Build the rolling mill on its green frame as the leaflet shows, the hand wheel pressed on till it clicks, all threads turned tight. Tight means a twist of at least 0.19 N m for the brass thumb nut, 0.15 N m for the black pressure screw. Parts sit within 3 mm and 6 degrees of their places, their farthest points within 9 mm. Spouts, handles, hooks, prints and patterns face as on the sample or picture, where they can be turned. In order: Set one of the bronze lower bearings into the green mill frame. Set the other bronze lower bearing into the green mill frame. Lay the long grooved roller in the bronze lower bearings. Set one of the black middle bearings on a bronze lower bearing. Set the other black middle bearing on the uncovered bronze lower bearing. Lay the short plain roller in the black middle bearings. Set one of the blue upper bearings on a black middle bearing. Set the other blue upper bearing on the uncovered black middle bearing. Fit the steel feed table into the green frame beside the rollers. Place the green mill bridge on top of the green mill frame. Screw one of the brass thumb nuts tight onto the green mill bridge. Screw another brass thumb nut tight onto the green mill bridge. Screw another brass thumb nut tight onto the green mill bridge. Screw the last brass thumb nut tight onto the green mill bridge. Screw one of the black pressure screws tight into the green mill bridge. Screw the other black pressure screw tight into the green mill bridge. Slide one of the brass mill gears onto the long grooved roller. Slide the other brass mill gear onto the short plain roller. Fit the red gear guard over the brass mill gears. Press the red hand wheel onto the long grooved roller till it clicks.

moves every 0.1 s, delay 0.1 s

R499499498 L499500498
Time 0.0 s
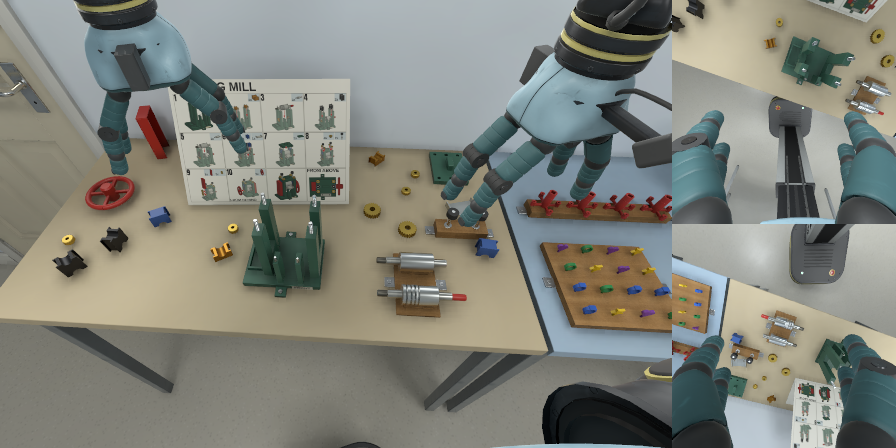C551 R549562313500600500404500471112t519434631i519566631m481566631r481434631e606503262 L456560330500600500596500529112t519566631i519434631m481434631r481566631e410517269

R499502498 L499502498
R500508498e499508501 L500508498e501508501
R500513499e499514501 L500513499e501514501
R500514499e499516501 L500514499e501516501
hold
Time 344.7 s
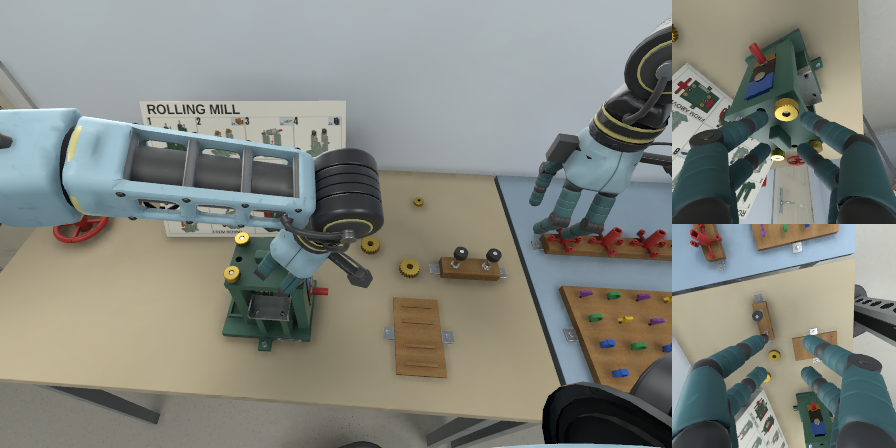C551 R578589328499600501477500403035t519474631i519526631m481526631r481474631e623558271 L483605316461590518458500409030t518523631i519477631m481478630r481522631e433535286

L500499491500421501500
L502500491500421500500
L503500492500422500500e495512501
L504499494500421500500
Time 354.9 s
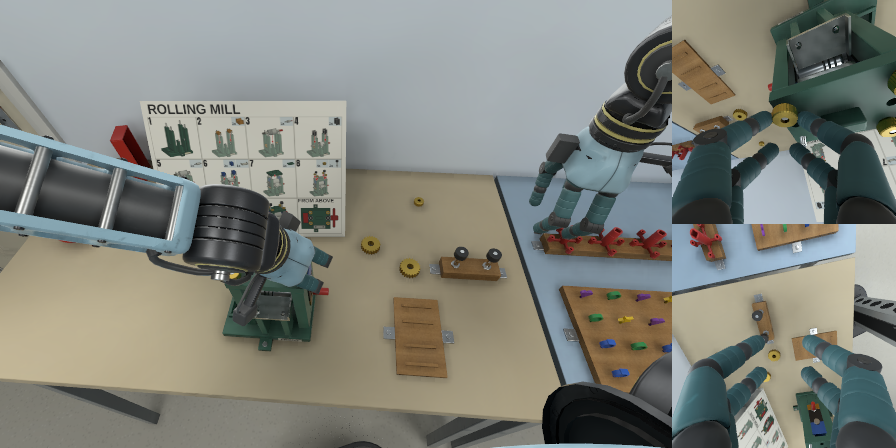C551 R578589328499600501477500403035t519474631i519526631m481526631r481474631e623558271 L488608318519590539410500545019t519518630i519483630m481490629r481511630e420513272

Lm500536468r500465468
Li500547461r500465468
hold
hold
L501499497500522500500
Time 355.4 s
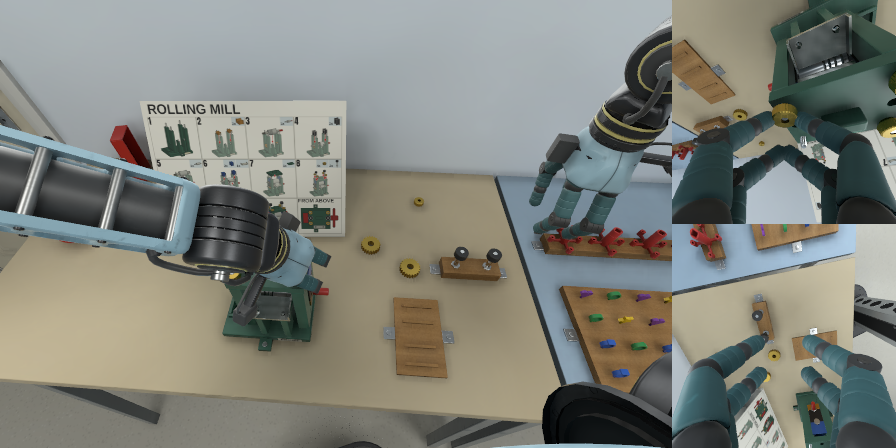C551 R578589328499600501477500403035t519474631i519526631m481526631r481474631e623558271 L488608318520590539410500545016t519516629i519484630m481496626r481505627e420513272

L502499495500544501500
L503499494500562500500e457543501
L502499493501570500500e457558504
L501499493501575499500
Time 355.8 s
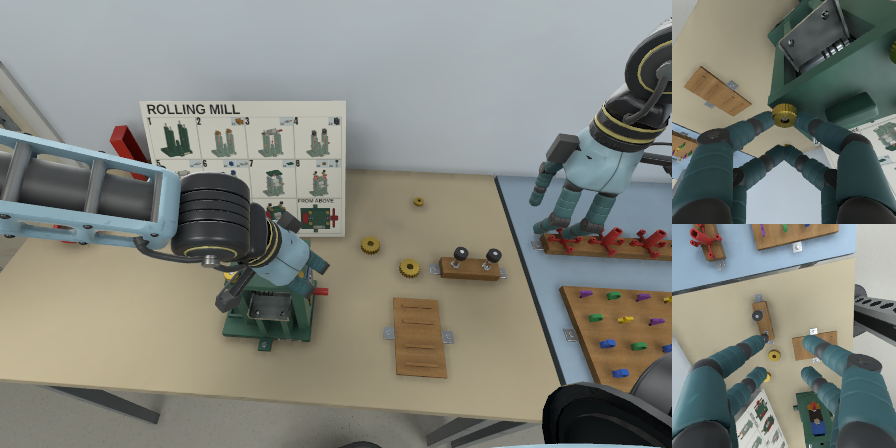C551 R578589328499600501477500403035t519474631i519526631m481526631r481474631e623558271 L489608317531590529432500573016t519517629i519485630m481496626r481505627e413518272

L500499492501578499500
L498499492500579499500
L497499493500580499500
L495499493500581499500
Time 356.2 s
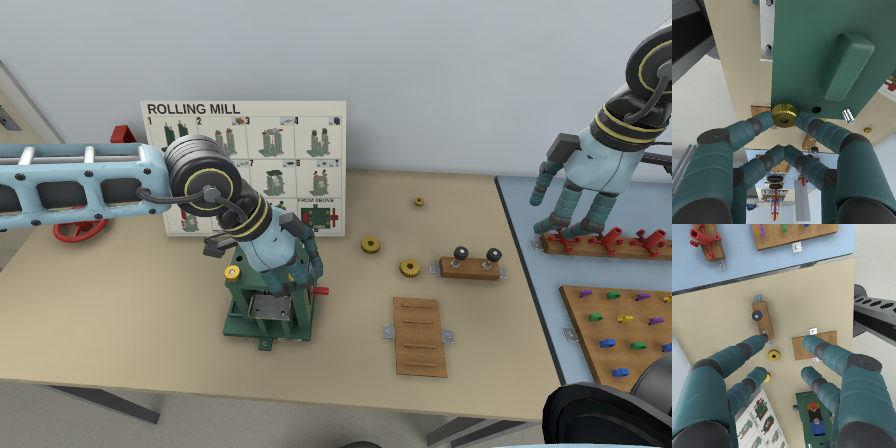C551 R578588328499600501477501403035t519474631i519526631m481526631r481474631e623558271 L490608315542591497506500600016t519516629i519484630m481496626r481505627e405537275

L494499494500581499500
L493499496500581499500
L493499497500580500500t500469481i500548459e555502521
L493499499500580500500e554497516
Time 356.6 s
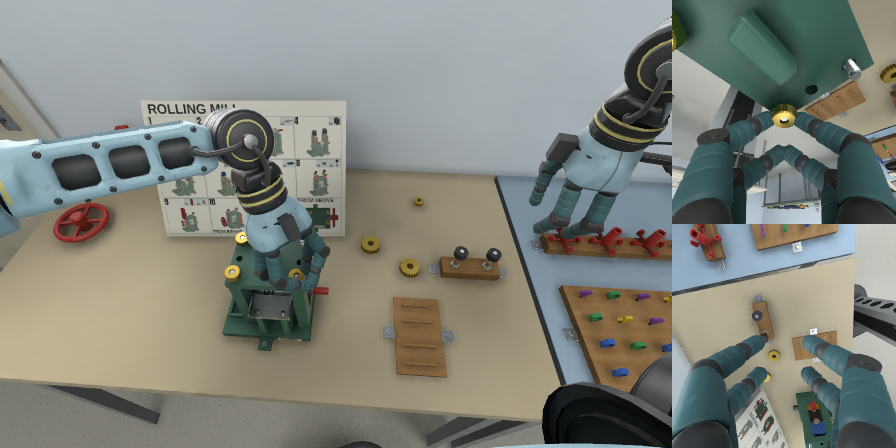C551 R578588328499600501477501403035t519474631i519526631m481526631r481474631e623558271 L488608312525590465581500559016t519516629i519484630m481496626r481505627e416545283

L493499500500580500500e553494513
L493499502500580501500
L494499503500580501500
L495499505501580501500
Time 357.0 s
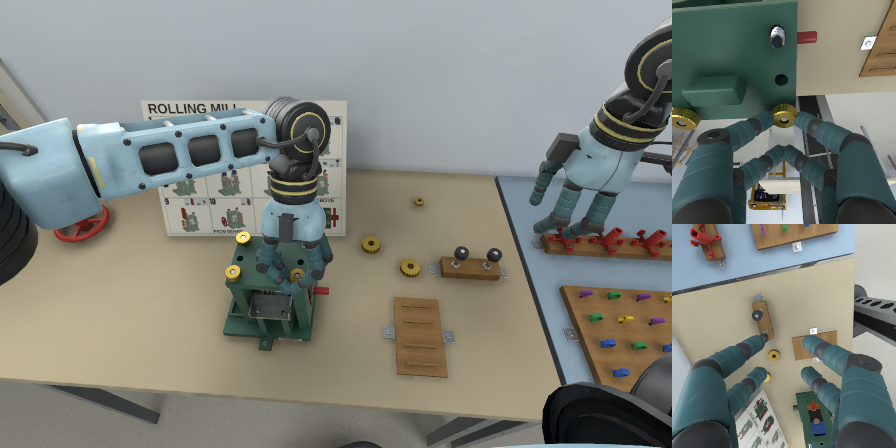C551 R578588328500600501477501403035t519474631i519526631m481526631r481474631e623558271 L486608311490590457597499477016t519516629i519484630m481496626r481505627e432544287

L496499506501580501500
L498499507501581501500
L499499507501581501500
L501499507500581501500
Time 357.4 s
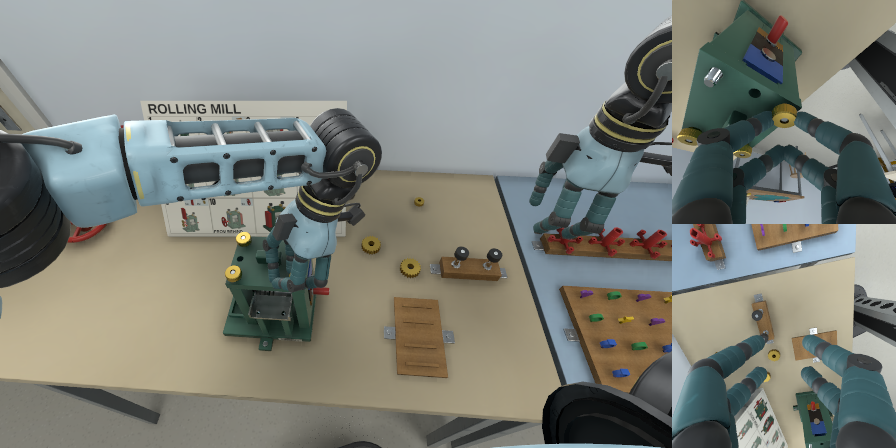C551 R578588328500600501477500403035t518474631i519526631m481526631r481474631e623558271 L483608313461590480545500411016t519516629i519484630m481496626r481505627e439542288

L502499507500580501500e485481495
L504499506500580501500e478480493
L505499505501580501500
L506499503501580501500
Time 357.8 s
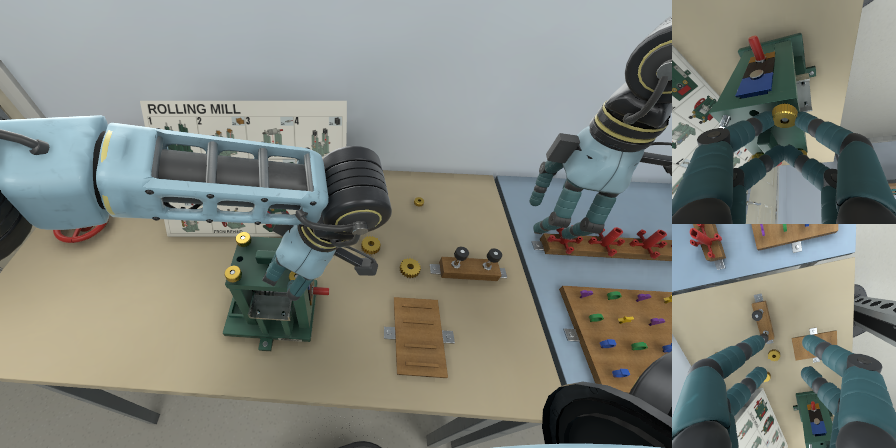C551 R578588328499600501477500403035t519474631i519526631m481526631r481474631e623558271 L483608316460590517461500408016t519516629i519485630m481496626r481505627e435536286

L507499502500580500500t499471484i500544464m500533472r500467472
L506499500500563501500t500486495i500524488m500517490r500483490
L504499499500539501500t500501500i500499500m500499500r500501500
Lt500502500i500497500m500498500r500503500
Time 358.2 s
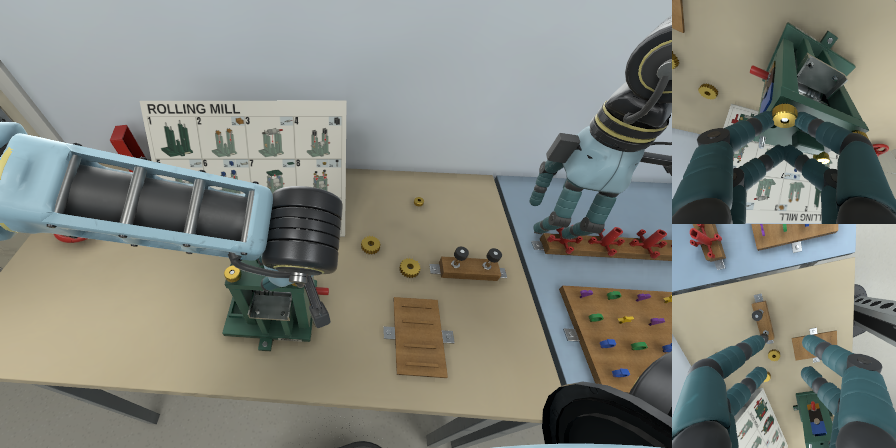C551 R578588328499600501477500403035t519474631i519526631m481526631r481474631e623558271 L485608318486590542405500468016t519517629i519484630m481495627r481505627e422532282

L501499498500507500500t500504500i500496500m500496500r500504500
hold
hold
hold
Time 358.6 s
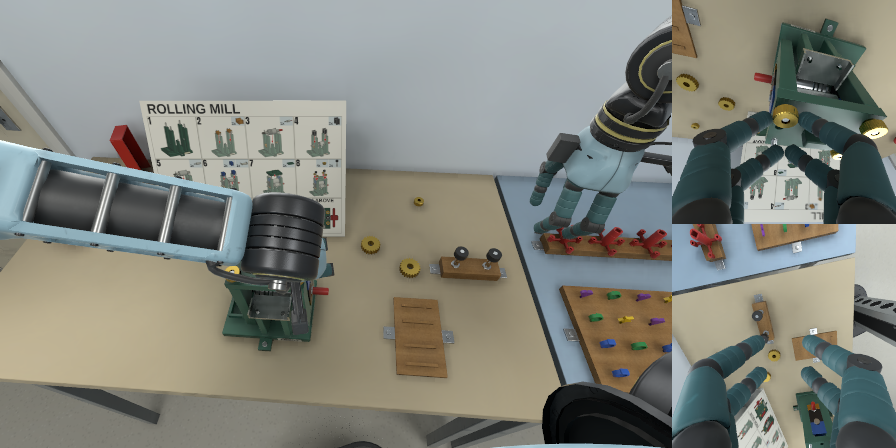C551 R578588328499600501477500403035t519474631i519526631m481526631r481474631e623558271 L486608318492590543401500484025t519521630i519480631m481492627r481509627e419531281

L499500499500499500500i500498500m500491502r500509502
L498498498500482500500t500501501i500497500m500489503r500511503
L496495498500459500500m500489503r500511503
L495492496501438500500t500501501m500492502r500507502
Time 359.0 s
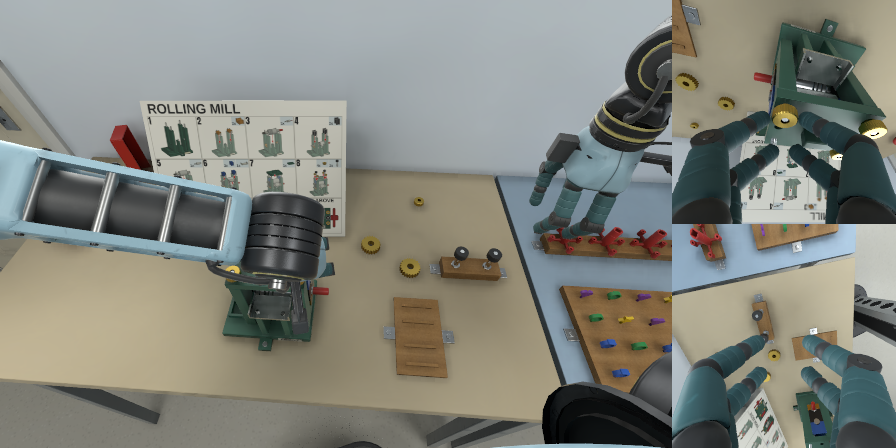C551 R578588328499600501477500403035t519474631i519526631m481526631r481474631e623558271 L486608318491590543402500480027t519522630i519478631m481485628r481515629e420531281

L495491495501427500500r500505501
L495493493501423500500t500501501m500497501
L496495492501422500500
L497498491501421500500
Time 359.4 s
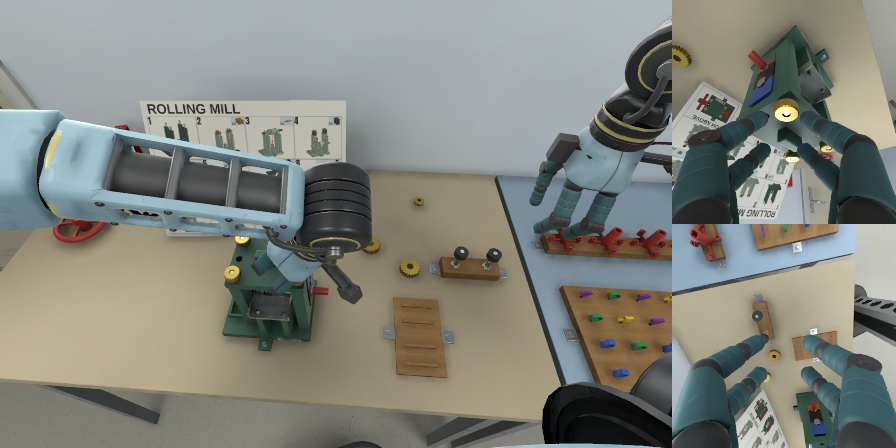C551 R578588328499600501477500403035t519474631i519526631m481526631r481474631e623558271 L483605317465590526440500420030t519523631i519477631m481478630r481523631e431533285

L498498491500421500500
L500499491500421500500m500499500
L502500492500421500500
L503500493500421500500e497512502
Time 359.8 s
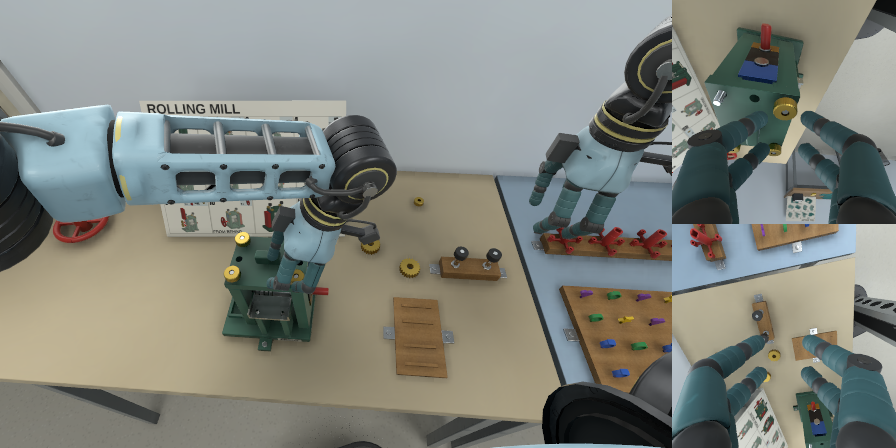C551 R578588328500600501477501403035t519474631i519526631m481526631r481474631e623558271 L483605314458590490522500403031t519524631i519477631m481477631r481523631e438539287

L504500493500421500500
L504499495500421500500
L505499496500421500500
L505499498500421500500
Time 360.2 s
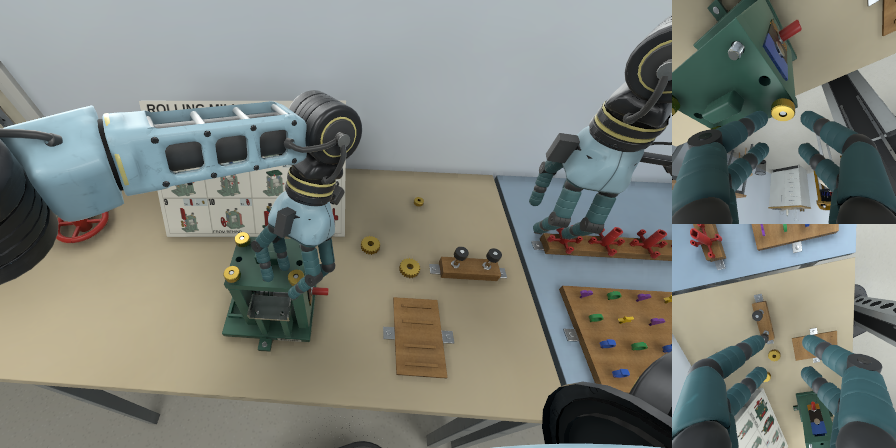C551 R578588328499600501477500403035t519474631i519526631m481526631r481474631e623558271 L485605311480590462589500454031t519524631i519477631m481476631r481523631e435542287

L506499499500421500500
L506499500499421500500e452495484
L505499502499421499500
L504499503499421499500
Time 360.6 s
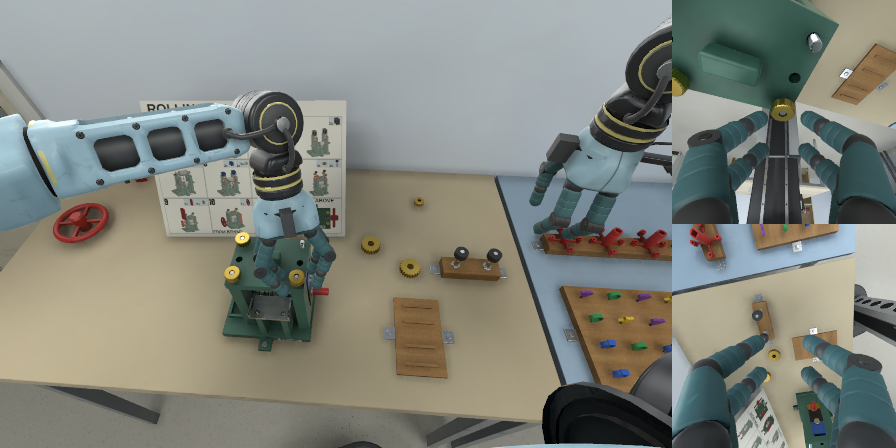C551 R578588328499600501477500403035t519474631i519526631m481526631r481474631e623558271 L488605311516591461593500538031t519524631i519477631m481476631r481523631e421543284

L503499504500420499500
L502499504500420499500
L501498504500421498500e484457477
L500499504500423498500e502445481
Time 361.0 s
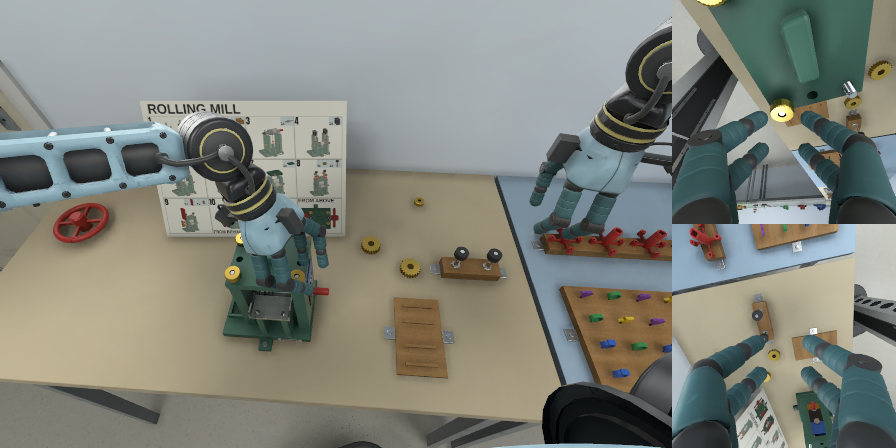C551 R578588328499600501477500403035t519474631i519526631m481526631r481474631e623558271 L490606314540591488531500595031t519524631i519477631m481476631r481523631e408537276

L499502504500425497500e524435485
L498504504501427498500e547431487
L496506502500429498500e559440491
L495505501500436498500t500491499i500507500m500508500r500493500e546466498
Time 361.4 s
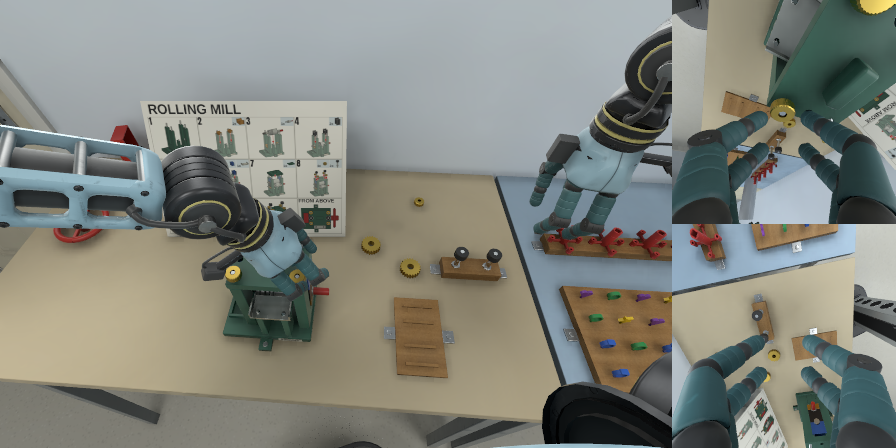C551 R578589328500600501477500403035t519474631i519526631m481526631r481474631e623558271 L490606317536590523450498587031t519524631i519477631m481476631r481523631e413518271

L496503501501455498500t500494498i500507498m500508498r500493498e526487502
Lt500498499i500500501m500501500r500500501e511499503
Li500503501m500504500r500497501
L499500499500496499500t500501501i500498501
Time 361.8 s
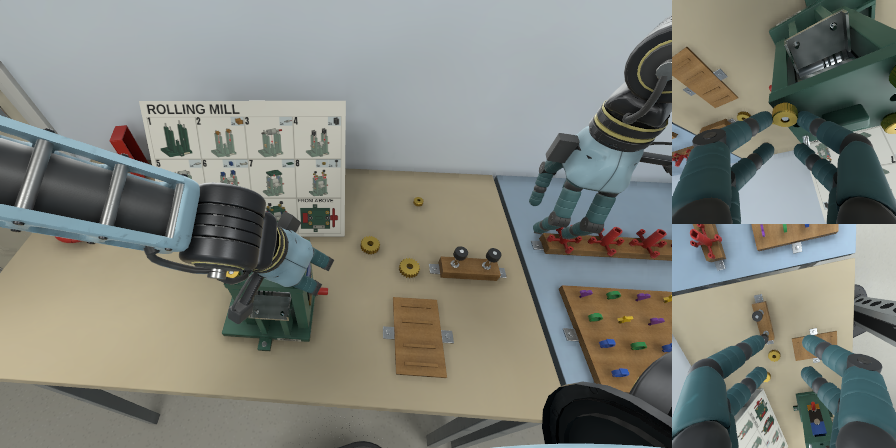C551 R578589328499600501477500403035t518474631i519526631m481526631r481474631e623558271 L488608318520590539412499548022t519519630i519481630m481482630r481518630e423509271

Lt500501501r500495500
Lm500504501r500495500
Lt500488496i500520493m500516494r500482493
Lt500498500i500501500m500501500r500499500
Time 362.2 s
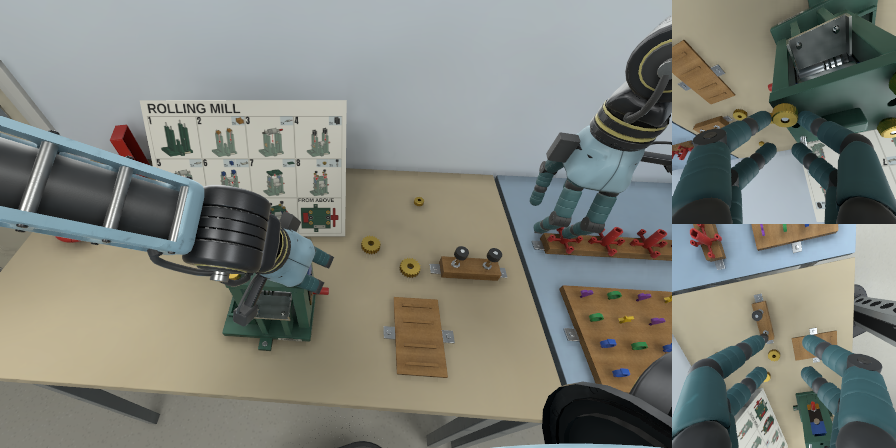C551 R578588328499600501477501403035t519474631i519526631m481526631r481474631e623558271 L488608318519590540410500545025t519521631i519480631m481485631r481515631e424509271

Lt500497499i500503499m500503499r500497499
Lt500483493i500524489m500519490r500482490
Lt500471484i500541472m500537472r500464472
L499499498t500466478i500547461m500539463r500461463
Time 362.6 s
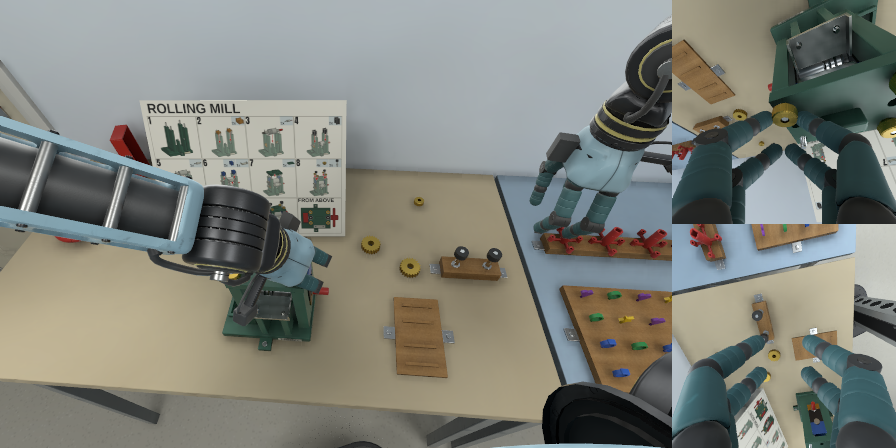C551 R578588328499600501477500403035t519474631i519526631m481526631r481474631e623558271 L488608318519590540410500545019t519518630i519483630m481494628r481506628e424509271

L499499498t500467479i500546462m500538464r500462465
Lr500462465
hold
Li500547461
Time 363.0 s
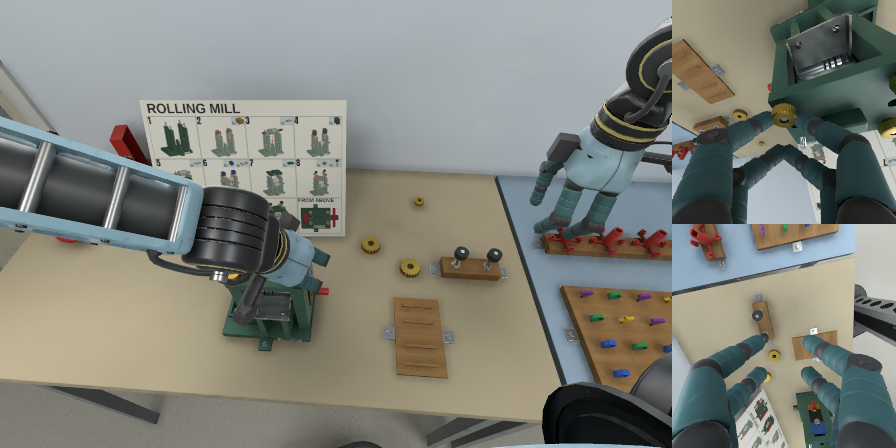C551 R578588328499600501477500403035t519474631i519526631m481526631r481474631e623558271 L488608318520590540410500545016t519516629i519484630m481496628r481505627e424509271

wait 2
L501499496500522501500
L503499495500545501500e462529503
L503499494500562500500e443556506
L502499493500570500500e444569507
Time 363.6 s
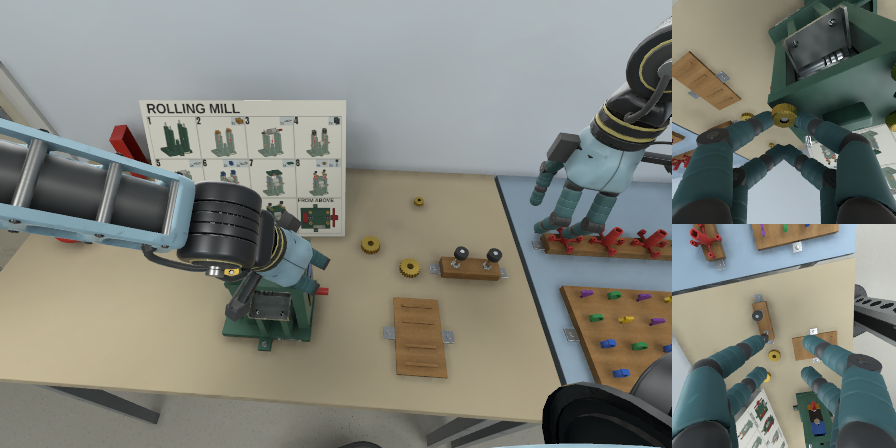C551 R578588328499600501477500403035t519474631i519526631m481526631r481474631e623558271 L489608318525590535420499560016t519516629i519484630m481496628r481505627e419512271

L500499492500573499500
L499499492500576499500
L498499492500577499500
L497499492500578499500
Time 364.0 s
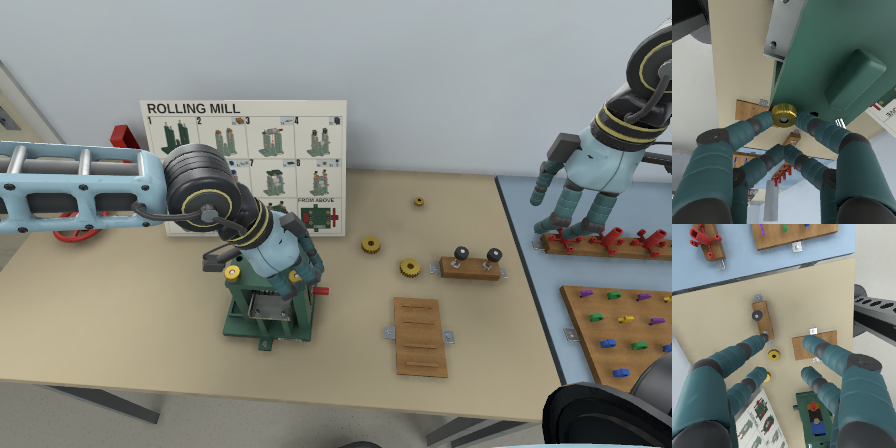C551 R578588328499600501477501403035t519474631i519526631m481526631r481474631e623558271 L490608315542591507484500599016t519516629i519484630m481496628r481505627e406532274

L495499493500578499500
L494499494499578499500
L493499496499578499500t499468481
L493499497499578499500e553504521
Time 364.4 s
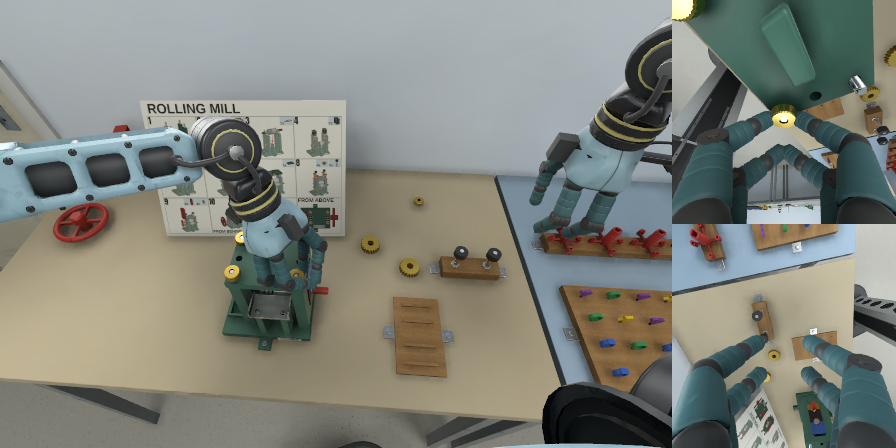C551 R578588328499600501477501403035t519474631i519526631m481526631r481474631e623558271 L489608312533590473564500577016t519516629i519484630m481496628r481505627e412544281

L492499498500578500500e553498517
L493499500500576500500e551495513
L495499501500558500500
L497498501500535500500
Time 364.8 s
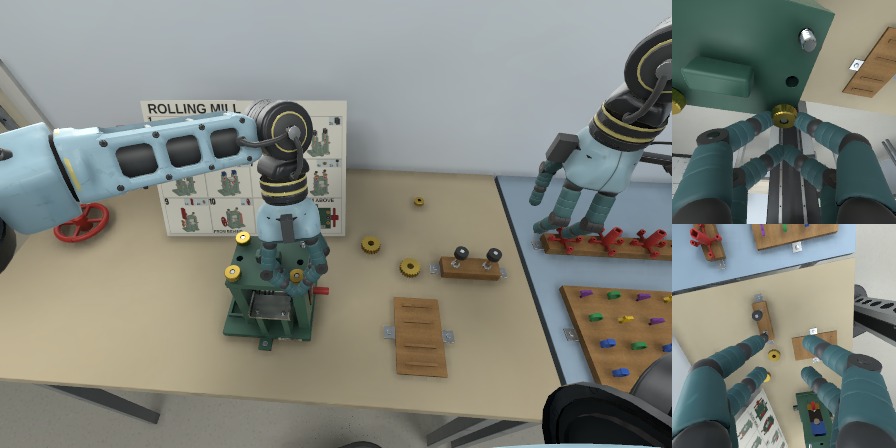C551 R578588328500600501477501403035t519474631i519526631m481526631r481474631e623558271 L487608311502590456600500504016t518516629i519484630m481496628r481505627e428545287

L499499501501516500500
hold
hold
hold
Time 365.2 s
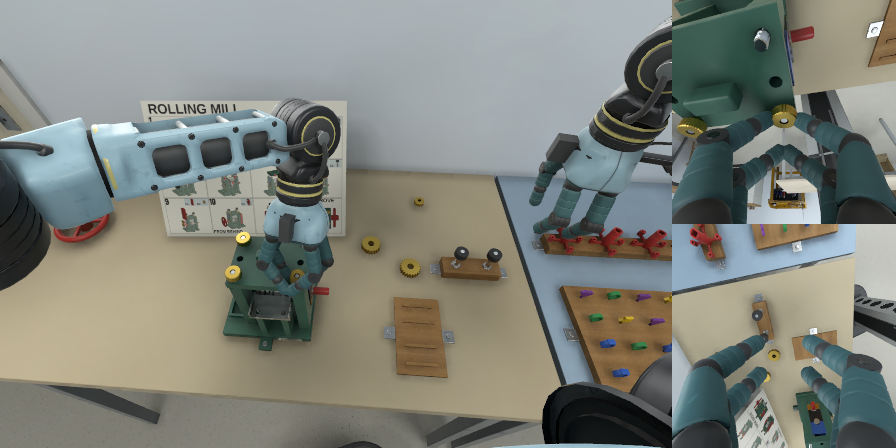C551 R578588328500600501477501403035t519474631i519526631m481526631r481474631e623558271 L485608311489590457596500474016t518516629i519484630m481496628r481505627e433545287

L500499501501510500500
L499499501501520500500
L498499502501527500500i500547460
L498499502501530500500
